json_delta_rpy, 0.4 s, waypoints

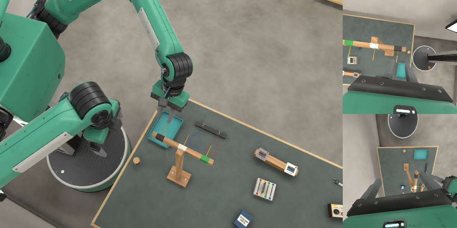R 524 -158 646, 0 0 -100, 0 100 0, 110. L 630 -13 511, -8 -40 -91, -98 22 -1, 30. Camera 779 -352 1420, -13 36 -92, 95 30 -2

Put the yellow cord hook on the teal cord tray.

{"right": {"position": {"x": -0.1, "y": 0.1, "z": 0.0}, "rotation": {"roll": 0.0, "pitch": -0.1, "yaw": 0.0}}, "left": {"position": {"x": 3.8, "y": -11.9, "z": -9.9}, "rotation": {"roll": -0.7, "pitch": 0.9, "yaw": 3.8}}}
